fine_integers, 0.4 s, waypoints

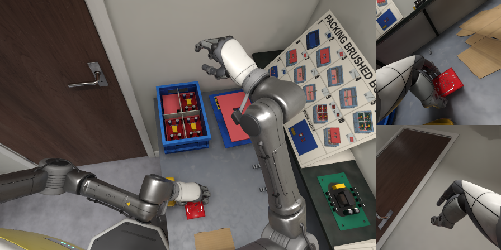R 620 -225 1328, 45 65 -61, 38 48 79, 20, tips 14 26 135, 16 76 136, 7 47 80, -11 44 71. L 350 -281 854, -3 -10 -99, -42 91 -8, 66, tips 12 -10 134, 25 -92 136, 6 -92 136, -11 -92 131. Base. Camera 187 -297 1766, 47 12 -88, 25 -97 0
62000,-22491,132793,8290,24856,12329,1965,1444,2568,13450,1622,7614,13580,690,4691,8008,-1061,4362,7108,34962,-28059,85351,6537,-30156,1389,6592,1192,-996,13401,2471,-9202,13554,609,-9213,13563,-1116,-9183,13089,0,0,0

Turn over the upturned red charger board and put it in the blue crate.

62033,-22498,132775,8293,24860,12324,2020,1401,2619,13450,1606,7588,13578,681,4724,7991,-1063,4362,7118,42159,-33284,96850,6586,-27630,3034,5103,1214,-1714,13386,2454,-8813,13552,608,-8968,13543,-1113,-9065,13074,-8,-6,-2
